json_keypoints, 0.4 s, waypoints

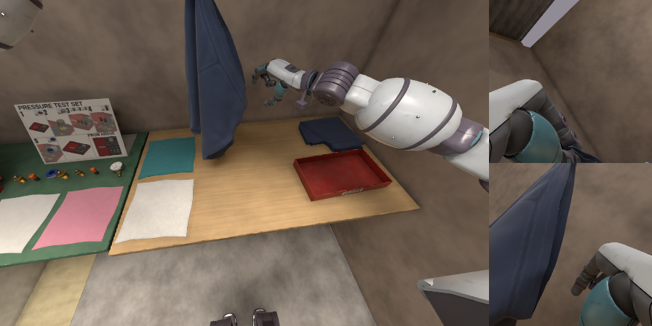R 732 -138 397, 52 38 -76, 63 43 64, 46, tips 21 13 153, 21 103 154, 9 54 93. L 709 29 687, 19 -69 -70, -18 68 -71, 0, tips 19 -45 154, 29 -62 155, 6 -61 155. Base. Camera 158 -9 694, 64 -7 -77, -12 -99 0
{"right": {"points": [669.2, -183.1, 488.4, 711.4, -152.2, 375.5, 752.7, -123.7, 417.8], "thumb": [21.2, 12.6, 153.4], "index": [21.4, 103.0, 154.3], "middle": [8.6, 54.4, 92.7]}, "left": {"points": [685.6, 111.4, 771.4, 706.8, 35.8, 680.2, 710.4, 22.2, 694.4], "thumb": [19.0, -44.9, 153.8], "index": [29.2, -61.7, 154.6], "middle": [6.4, -61.2, 154.7]}, "base": [0.0, 0.0, 0.000]}

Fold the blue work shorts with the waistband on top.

{"right": {"points": [668.9, -183.1, 488.5, 711.1, -152.3, 375.6, 752.5, -123.6, 418.1], "thumb": [20.9, 12.2, 153.2], "index": [20.9, 103.0, 154.7], "middle": [8.6, 53.6, 92.5]}, "left": {"points": [685.1, 111.5, 772.2, 706.5, 35.9, 680.9, 710.1, 22.4, 695.1], "thumb": [25.4, -78.5, 139.3], "index": [28.5, -40.4, 144.2], "middle": [6.9, -50.9, 149.0]}, "base": [-0.1, -0.1, 0.000]}
